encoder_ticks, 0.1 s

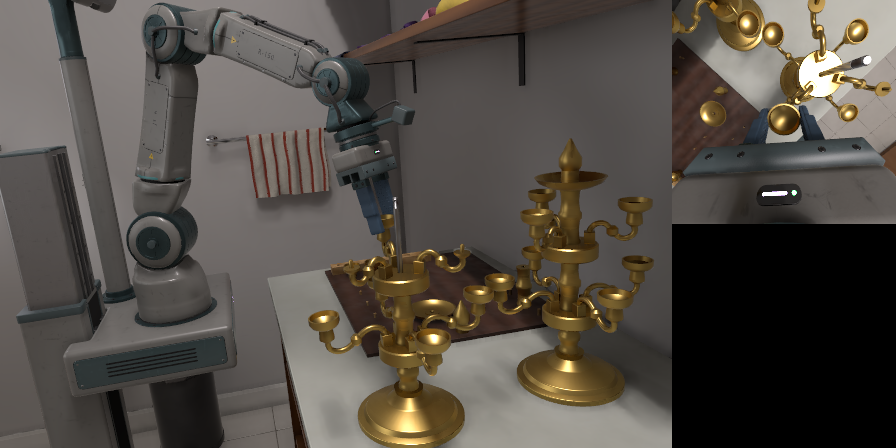R joints 13 9 -29 107 4 51 -1, 428 -309 283, 17 -18 -97, -68 -74 2, 42. Torso joints 512. Base. Camera 209 -1083 479, 18 96 -23, 97 -21 -10
2195,2155,1715,3263,2096,2624,2034,42,512,0,0,2048

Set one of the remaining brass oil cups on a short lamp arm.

2195,2155,1715,3264,2096,2622,2034,65,512,0,0,2048
